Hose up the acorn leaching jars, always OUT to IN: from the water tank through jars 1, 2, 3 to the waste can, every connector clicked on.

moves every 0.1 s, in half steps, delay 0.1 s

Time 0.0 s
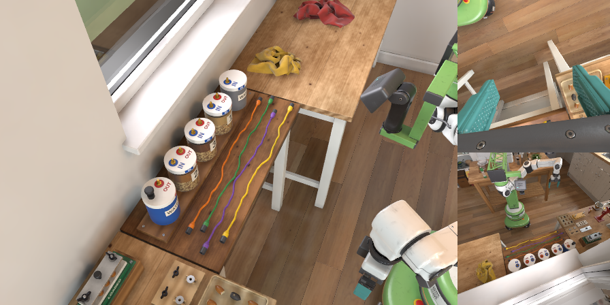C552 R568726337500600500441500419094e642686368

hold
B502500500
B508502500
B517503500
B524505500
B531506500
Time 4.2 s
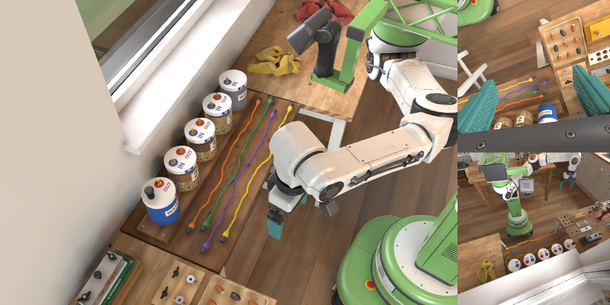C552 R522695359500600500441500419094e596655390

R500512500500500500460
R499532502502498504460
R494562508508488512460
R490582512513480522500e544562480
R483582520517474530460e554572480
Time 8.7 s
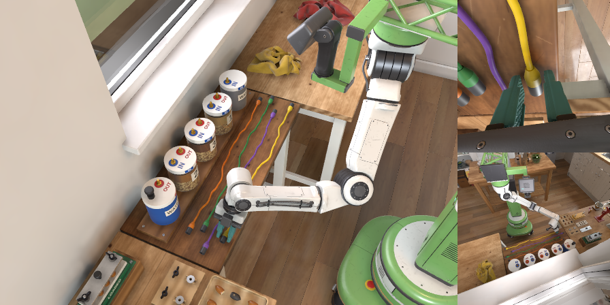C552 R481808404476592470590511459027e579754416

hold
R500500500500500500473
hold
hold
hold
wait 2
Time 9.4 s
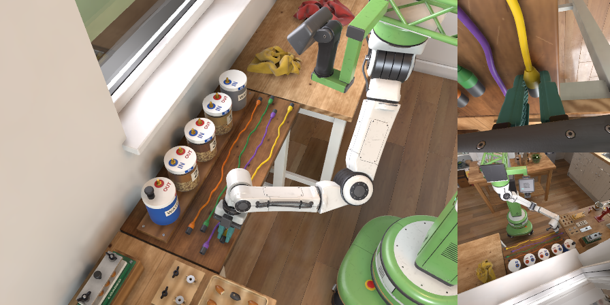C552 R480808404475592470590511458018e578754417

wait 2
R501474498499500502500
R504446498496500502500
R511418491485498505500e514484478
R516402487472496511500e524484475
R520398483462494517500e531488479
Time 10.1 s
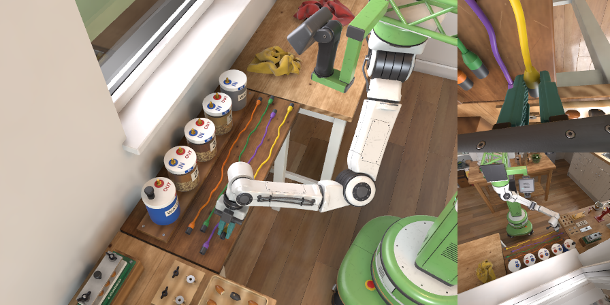C552 R481798403474590466590511458018e580753414

R520406483455494519500e530492483
R516412485452494522500e524492487
R513412488453492521500e513490485
R511406491459484515500e485482487
R508404497468474510500e454476489
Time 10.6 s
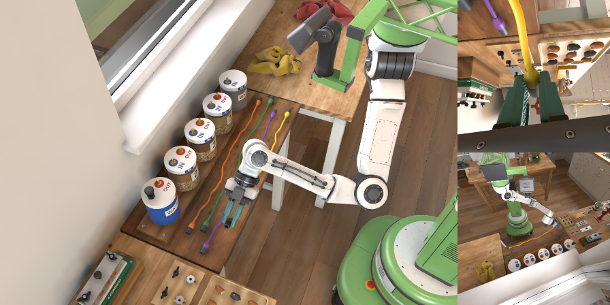C552 R486773398462564433590511459018e587750409

R500420503487468502500e430472498
R490440512505468497500e418484516
R475452520511480499500e430540569
R488478511508486499500e458596622
R508500499507488495500e480586612
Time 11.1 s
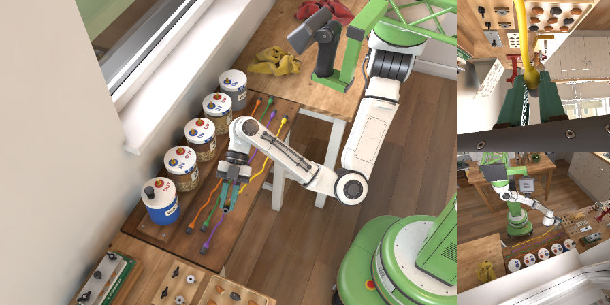C552 R484754400477557421597511480018e570749414

R511504496504488495500e483540567
R497492503505490497500e468518556
R489488509510488498500e452520578
R487488512513486498500e443516591
R487490510514484499500e439506590
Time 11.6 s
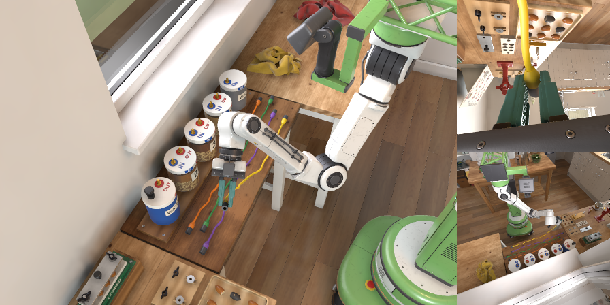C552 R484752401488564424599509492018e562761437

R485490511517484499500e439496587
R483492514520484498500e433484585
R480492517523482501500e429472584
R476496522530478502500e423456584
R472496526536476504500e417436582
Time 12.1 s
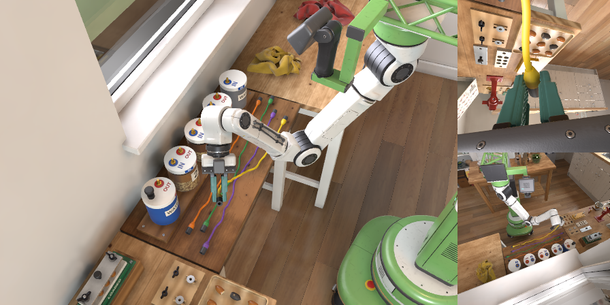C552 R480750405500576435599508508018e545759460

R467498530542476507500e419424573
R466502531545476509500e427418558
R464504530546476513500e436416540
R465502528545476515500e448418527
R465502528545476518500e455420519
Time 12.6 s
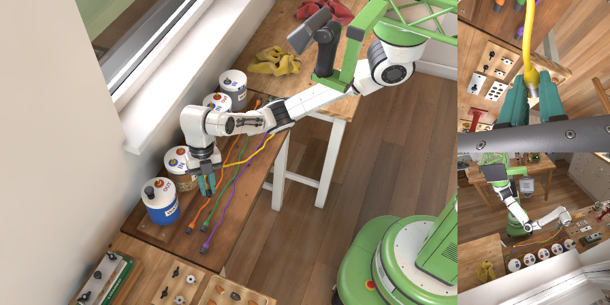C552 R471750412505595468595506532018e525739477

R463502528544478519500e460422516
R463502528544478522500e466424515
R464502524543478524500e471424512
R464502524540478527500e475428510
R461502524539478528500e479430506
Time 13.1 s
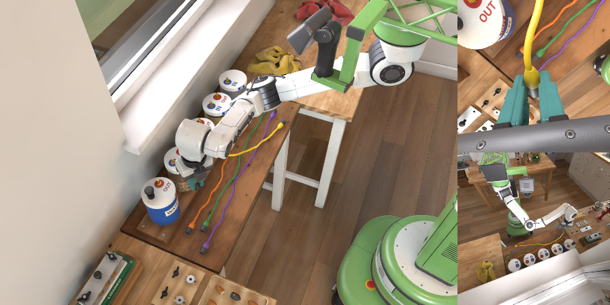C552 R461751420490599509585504553018e515718481

R462502523539476528500e483430504
R461500522538476530500e489446498
R461502522535476533500e493468496
R460502519534476534500e497486497
R460502519533476536500
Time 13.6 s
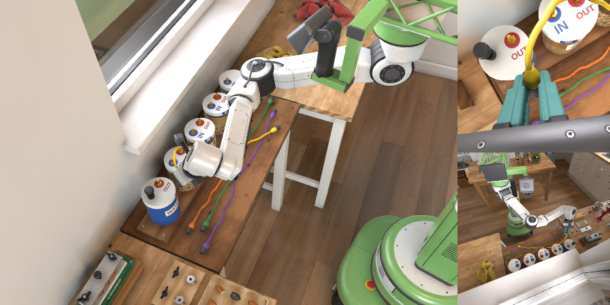C552 R451752426460584537571503571018e511703482

R459502517530476536500
R457504516528474537500
R456506515527472536500
R452512519523474535500
R448516521518478531500e505522515
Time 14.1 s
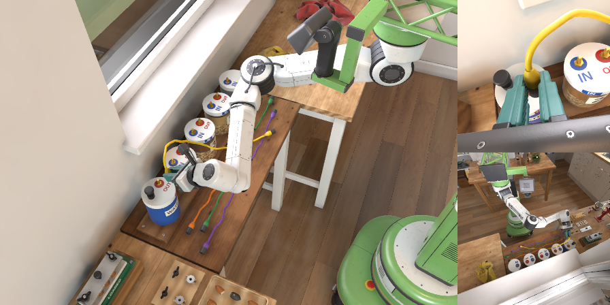C552 R440753431428554543552501586018e511703483

R452522519512486520500e505522507
R463524516
R479516509500498503500
hold
hold
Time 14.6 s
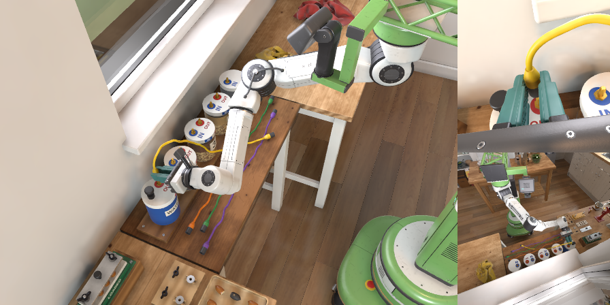C552 R429758435416537539542500591018e512707485

R502500501
hold
hold
hold
hold
R500506500
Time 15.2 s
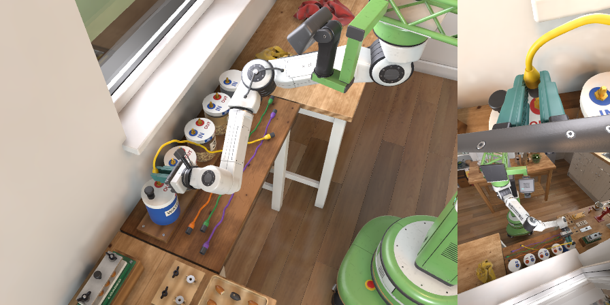C552 R429758436416537539542500591018e512707485

R500512500
R500516500502500501500
R500516500
R501516498
R501516498
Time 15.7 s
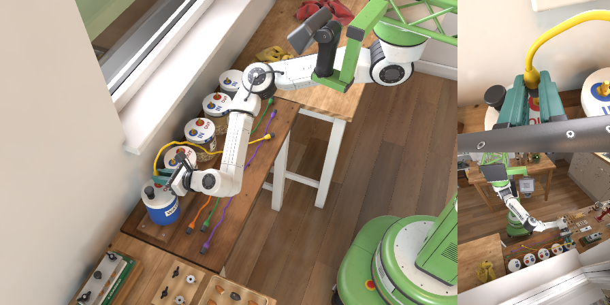C552 R429762435416537539542500591018e513709484

R500516500
R500518500
R501520498
R503524500
R501524498
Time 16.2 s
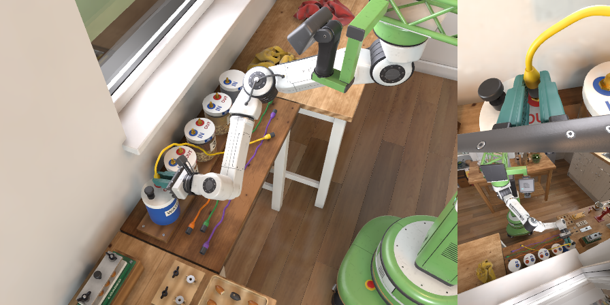C552 R429766436415536539542500591018e513712483

R501526498
R503530500
R503532500
hold
hold
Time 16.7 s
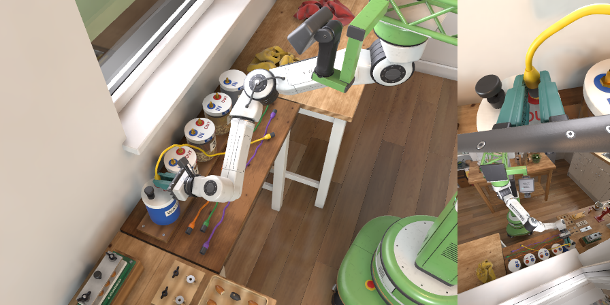C552 R429767436415534540542500591018e514714482

hold
R501510498
R501498498
R501496498
hold
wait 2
